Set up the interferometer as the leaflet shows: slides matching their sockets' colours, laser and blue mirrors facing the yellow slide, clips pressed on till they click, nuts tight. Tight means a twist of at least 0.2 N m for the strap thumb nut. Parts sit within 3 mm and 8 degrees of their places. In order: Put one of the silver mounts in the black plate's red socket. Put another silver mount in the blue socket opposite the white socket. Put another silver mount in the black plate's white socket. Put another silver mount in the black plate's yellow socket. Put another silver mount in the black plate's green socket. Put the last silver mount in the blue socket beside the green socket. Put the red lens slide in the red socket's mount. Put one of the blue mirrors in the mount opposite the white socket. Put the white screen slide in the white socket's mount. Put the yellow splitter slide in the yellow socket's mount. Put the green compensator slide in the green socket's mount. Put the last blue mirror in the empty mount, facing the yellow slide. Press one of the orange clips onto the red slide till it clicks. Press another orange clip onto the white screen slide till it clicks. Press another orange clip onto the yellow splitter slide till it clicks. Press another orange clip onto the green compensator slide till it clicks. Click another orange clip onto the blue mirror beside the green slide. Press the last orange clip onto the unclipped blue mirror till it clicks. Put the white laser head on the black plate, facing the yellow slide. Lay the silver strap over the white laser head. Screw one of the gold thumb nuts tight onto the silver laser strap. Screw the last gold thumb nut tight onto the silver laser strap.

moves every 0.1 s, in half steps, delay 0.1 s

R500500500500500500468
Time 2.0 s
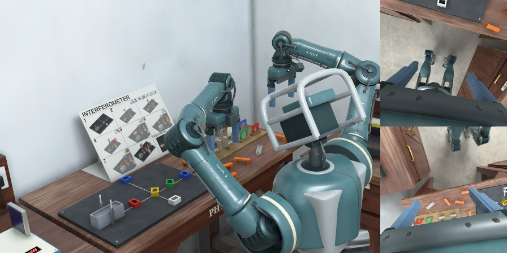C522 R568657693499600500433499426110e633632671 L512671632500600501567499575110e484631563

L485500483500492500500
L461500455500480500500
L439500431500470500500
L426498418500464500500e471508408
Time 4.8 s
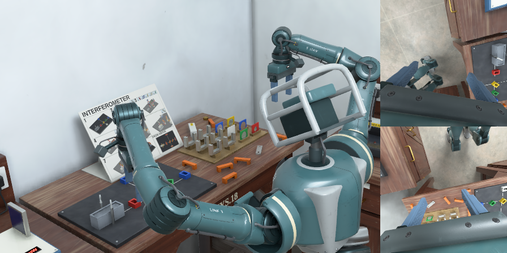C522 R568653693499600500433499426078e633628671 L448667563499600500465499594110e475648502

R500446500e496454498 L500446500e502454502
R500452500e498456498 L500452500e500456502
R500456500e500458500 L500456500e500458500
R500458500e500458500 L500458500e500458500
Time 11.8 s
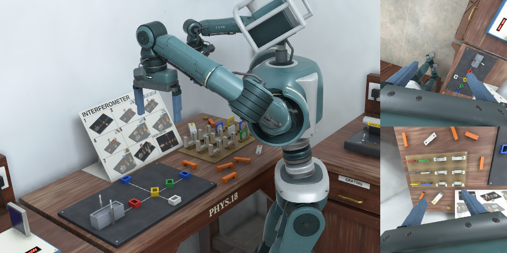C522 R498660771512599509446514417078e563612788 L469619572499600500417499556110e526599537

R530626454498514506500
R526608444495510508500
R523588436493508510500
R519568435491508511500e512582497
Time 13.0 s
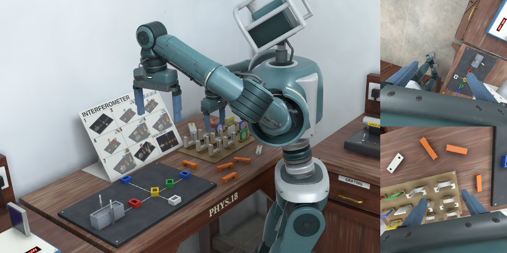C522 R508702747500600500433500426078e569650791 L469619572499600500417499556110e526599537

R496560502
R494570500
R494566500
R498556500
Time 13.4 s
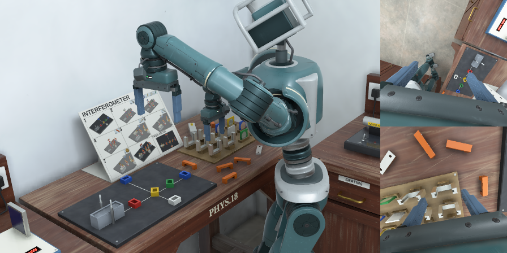C522 R507714747500600500433500426078e569656790 L469619572499600500417499556110e526599537

R500546500
R500536500
R500528500
R500516500
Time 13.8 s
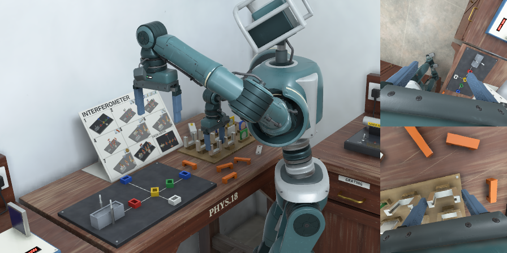C522 R507724747500600500433500426078e570662788 L469619572499600500417499556110e526599537

hold
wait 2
R500500500500500500460
R500500500500500500460
R500500500500500500460
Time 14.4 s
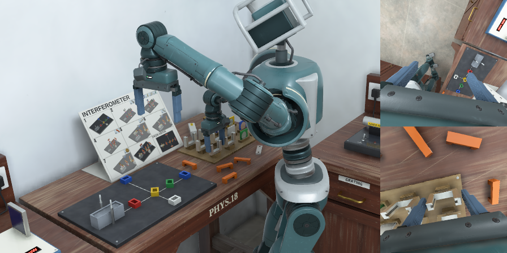C522 R507725747500600500433500426074e570663787 L469619572499600500417499556110e526599537

R500500500500500500460
R500500500500500500490
R500500500500500500490
R500500500500500500490
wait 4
R494468494500506500500
R485438483500512500500e482518495
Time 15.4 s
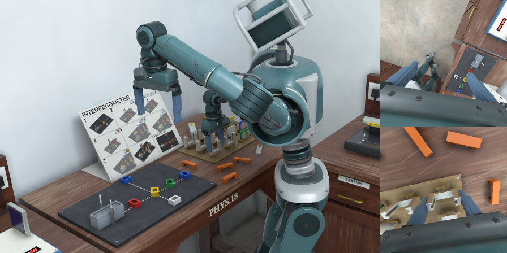C522 R507725747500600500433500426065e570663787 L469619572499600500417499556110e526599537

R465430457500524502500e454566474
R451442436500536500500
R438462419500540500500e385574449
R429482408500542500500e373538450
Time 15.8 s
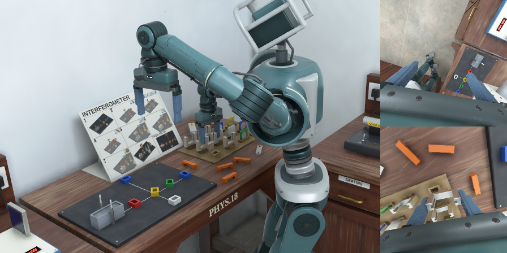C522 R500712739500600500421500439065e559674782 L469619572499600500417499556110e526599537

R425494402500544502500e375512451
R425498400498544502500e381494451
R425500402498544502500e387482449
R425498402498544502500e394470444
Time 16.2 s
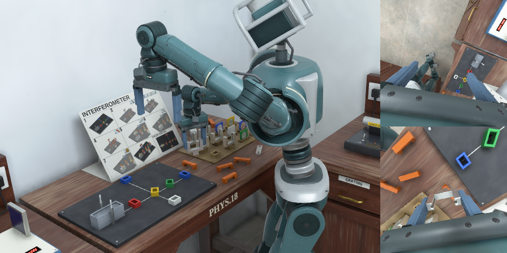C522 R484710719501600501406501467065e532679772 L469619572499600500417499556110e526599537

R425498402498544502500e400460440
R425500402498544502500e406450437
R425500402498546500500e415456425
R423498402498546502500e431476409
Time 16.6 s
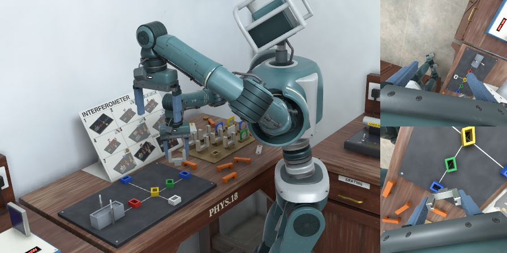C522 R468709698500600501400500500065e509671759 L469619572499600500417499556110e526599537

R423498402498544502500
R423500402498544502500
R423500402498544502500
R425502402498544502500
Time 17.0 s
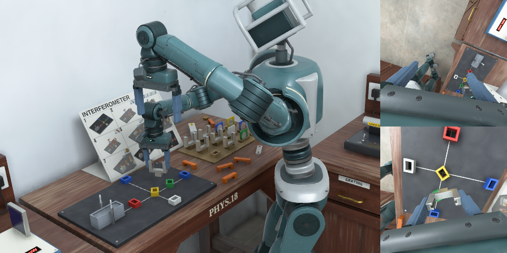C522 R451709678501600501406500533065e495666737 L469619572499600500417499556110e526599537

R433510411498540502500
R442520423498536504500
R454528442498528504500
R467530459498522502500
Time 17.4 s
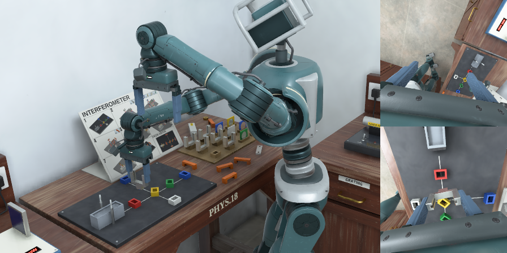C522 R437710661501600501418500557065e489661711 L468619572499600500417499556110e526599537

R482522479
R493510491498504500500
hold
hold
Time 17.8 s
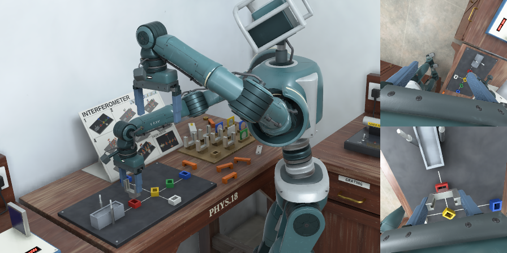C522 R431715653500600501426499567065e490658700 L468619572499600500417499556110e526599537

hold
hold
R502502500
R504506500
R504508498498500502500
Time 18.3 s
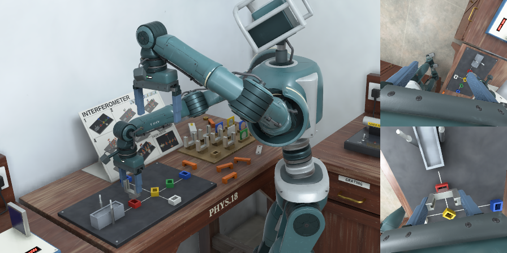C522 R431715653500600500426500567065e490659700 L469619572499600500417499556110e526599537

R504510498
R504508498
R502508498
R500508498
